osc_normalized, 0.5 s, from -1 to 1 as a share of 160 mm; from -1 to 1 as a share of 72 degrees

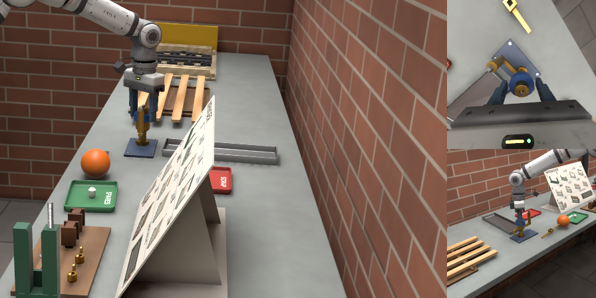R 489 480 94, 0 0 -100, -90 43 0, 60. Camera 1023 -1226 636, -16 93 -33, 98 20 7

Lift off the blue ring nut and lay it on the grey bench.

[-0.002, -0.003, -0.001, 0.002, -0.005, -0.003, 0.27]
